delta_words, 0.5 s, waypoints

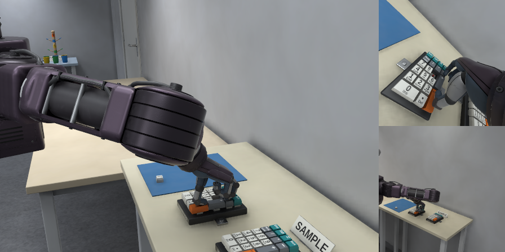R 42 399 750, 0 100 0, 96 0 29, 26, tips 11 12 91, 13 64 91, 5 38 52, -9 35 47, -19 35 43. Base. Camera 428, -1 29 96, 100 4 0

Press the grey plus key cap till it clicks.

R left 19 up 6 near 9 tipnear 1 tipleft 4 open 1t502500500i499502501m500498506r500499503l501499503 B500500500
